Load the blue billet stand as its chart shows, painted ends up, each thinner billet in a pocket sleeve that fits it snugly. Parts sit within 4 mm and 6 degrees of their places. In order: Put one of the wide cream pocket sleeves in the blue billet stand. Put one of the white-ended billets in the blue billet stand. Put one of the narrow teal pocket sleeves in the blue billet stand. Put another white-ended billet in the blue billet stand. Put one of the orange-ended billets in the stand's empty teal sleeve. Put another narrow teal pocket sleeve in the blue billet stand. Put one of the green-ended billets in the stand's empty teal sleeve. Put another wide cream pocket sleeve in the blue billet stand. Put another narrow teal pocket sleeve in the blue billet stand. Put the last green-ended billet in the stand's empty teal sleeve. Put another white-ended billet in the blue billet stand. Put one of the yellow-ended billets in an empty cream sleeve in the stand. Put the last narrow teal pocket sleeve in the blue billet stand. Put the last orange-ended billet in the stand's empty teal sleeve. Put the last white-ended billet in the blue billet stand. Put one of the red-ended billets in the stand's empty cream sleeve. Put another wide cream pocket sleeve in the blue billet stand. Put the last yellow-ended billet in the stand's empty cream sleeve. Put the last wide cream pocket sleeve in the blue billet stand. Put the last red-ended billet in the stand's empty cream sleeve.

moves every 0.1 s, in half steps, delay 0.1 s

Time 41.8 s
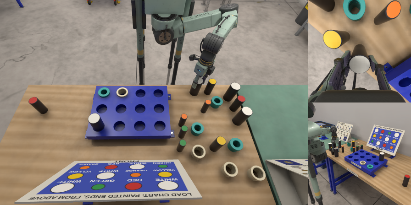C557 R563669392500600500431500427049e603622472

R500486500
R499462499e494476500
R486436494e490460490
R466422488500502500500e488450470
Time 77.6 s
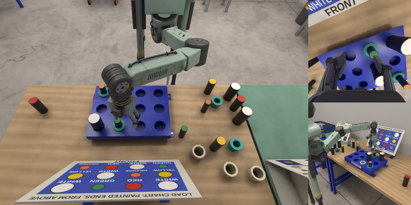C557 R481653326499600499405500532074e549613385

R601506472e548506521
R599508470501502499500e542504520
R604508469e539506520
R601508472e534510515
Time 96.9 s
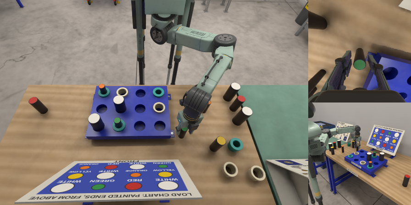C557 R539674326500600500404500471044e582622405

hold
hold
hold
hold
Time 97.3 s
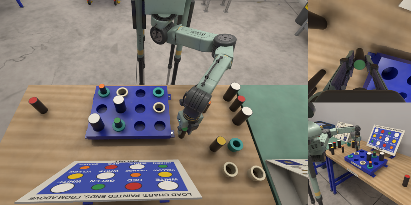C557 R539674326500600500404500471029e582622405

hold
R499496501
R499474501
R497448506e494470506
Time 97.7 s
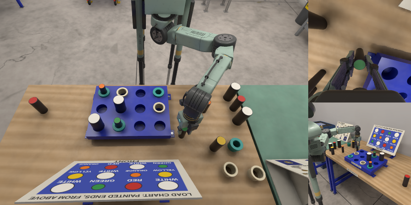C557 R539674326500600500404500471029e582622405

R487428521
R477422542
R466430563
R461442577e514464537
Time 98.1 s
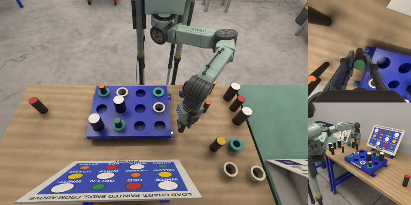C557 R536660332500600499404500471029e582614409

R455456586e514466540
R452464588e512470538
R449470591e511474537
R451472590e509476533
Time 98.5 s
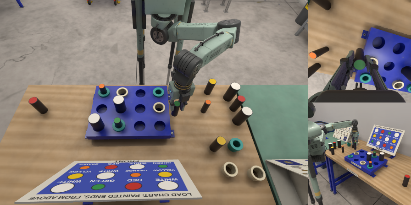C557 R526652350500600499404500471029e585608418

R452478591e508478531
R450482593e507480530
R452494591e507490521
R456506581e510520499
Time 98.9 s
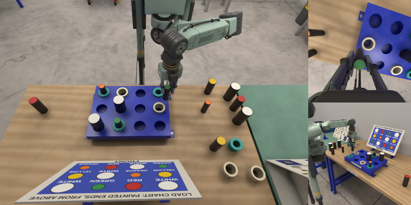C557 R516648368500600499404500471029e587604424

R468520559e510530490
R481526532
R491518514
hold
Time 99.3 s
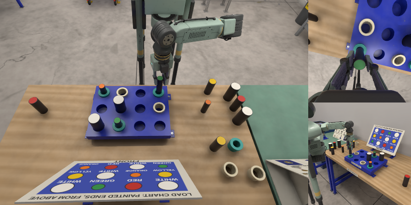C557 R511652379500600500404500471029e588608422

R500498500
hold
R500498500
R501504499
R500510497
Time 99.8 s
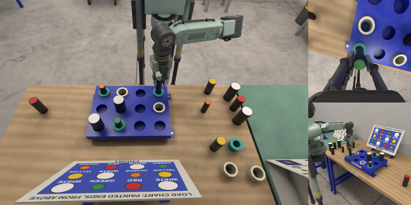C557 R511653379500600500404500471029e588608422

R500512497
R500512500
R500512500
R500514500
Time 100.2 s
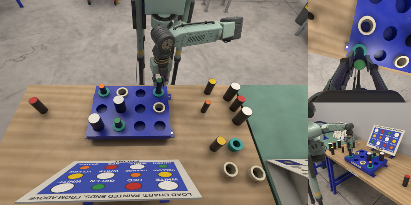C557 R511656379500600500404500471029e589610422

R500524500
R500532500
R500534500
R500532500
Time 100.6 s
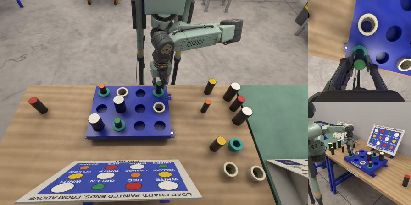C557 R511663379500600500404500471029e590613421

R500524503
R499514501e503500503
R500502500
hold
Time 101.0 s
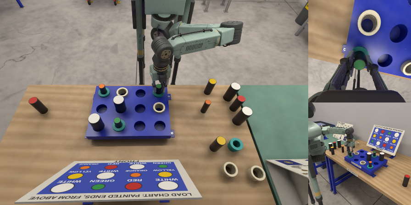C557 R511666379500600500404500471029e590614421

hold
R500502500499500499537
R500500500
hold
R500494500
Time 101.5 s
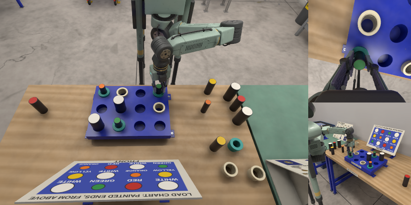C557 R511667379501600499404501471035e590614421

R500474500
R503454500
R511446500
R525450503
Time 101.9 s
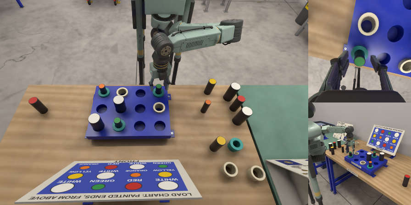C557 R511660379501600499404500471066e590611422

R554464504
R582476504e537518561
R602490504e543526576
R609496506e537512590
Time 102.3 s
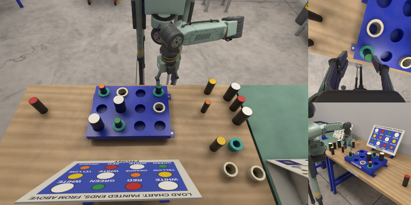C557 R524653379500600499404500471066e596614434

R609500506e528504592
R609502506e521504585
R610504507e513496585
R612506506500500500500e509500575
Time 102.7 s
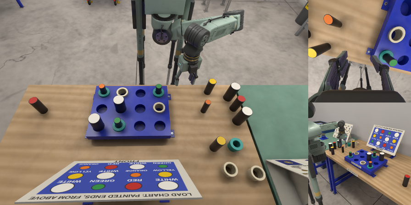C557 R546653381500600499404500471066e601615452

R607506507e509514561
R606506506e503504555
R609506506501500499500e496490554
R612504506e496494545
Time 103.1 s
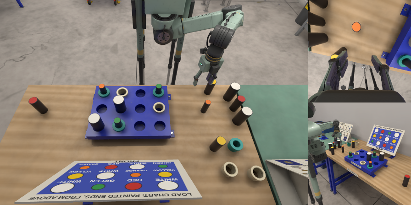C557 R569655382499600499404499472066e602616465

R610504507e502512531
R610504505e502512523
R609506506e494488523
R606504506e493484518
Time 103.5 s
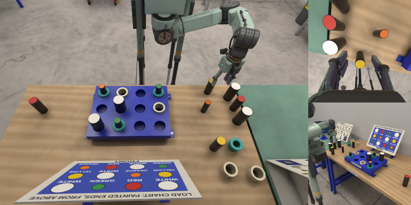C557 R592655383499600500404499472066e602617471

R593502504e497494508
R571504501e503506500
R541504499
hold
